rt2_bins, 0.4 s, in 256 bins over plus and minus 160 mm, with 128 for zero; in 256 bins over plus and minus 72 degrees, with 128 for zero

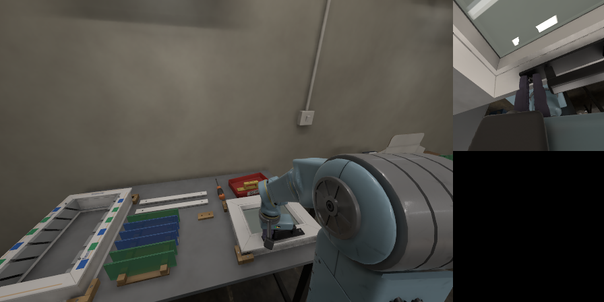R 370 -56 63, 1 0 -100, -25 -97 0, 7. Camera 30 164 558, 90 -20 -40, -22 -98 0

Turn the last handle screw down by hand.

0 130 126 128 129 128 51 254
